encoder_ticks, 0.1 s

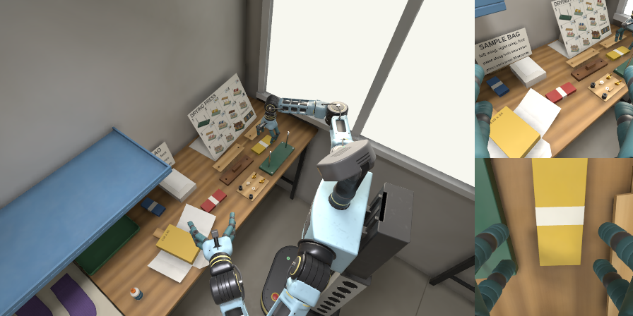R joints 83 80 -88 88 -89 82 -153, 456 -477 80, 3 4 -100, 94 -33 1, 74, tips 19 -45 131, 19 45 131, -19 45 131, -19 -44 131. L joints 15 56 35 132 -71 79 -98, 396 237 403, 58 -75 -33, -79 -61 -1, 112, tips 19 66 131, 19 -66 131, -19 -66 131, -19 66 131. Torso joints 651. Base. Camera 156 558 1231, 26 -56 -78, -91 -41 -1
2988,2961,1045,3054,1035,2987,311,74,19,-45,131,19,45,131,-19,45,131,-19,-44,131,2219,2686,2451,3545,1242,2952,930,112,19,66,131,19,-66,131,-19,-66,131,-19,66,131,651,0,0,2048

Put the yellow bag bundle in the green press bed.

2976,2914,992,3013,1012,2946,315,74,19,-46,131,19,45,131,-19,45,131,-19,-45,131,2216,2681,2455,3548,1241,2955,929,112,19,66,131,19,-66,131,-19,-66,131,-19,66,131,653,0,0,2048
